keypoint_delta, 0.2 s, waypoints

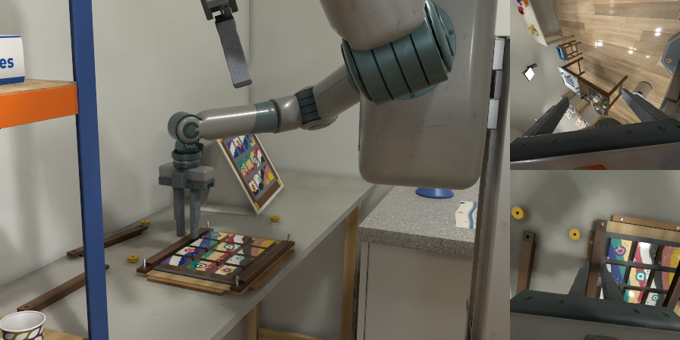R -161 499 1448, 0 100 0, 91 0 -41, 27. L -31 20 775, 23 64 -74, 20 71 67, 128. Base. Camera 539, 0 23 97, 100 -1 0

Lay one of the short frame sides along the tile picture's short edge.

R480470470500500500500500500 L500500499500500501499501501 B500499500
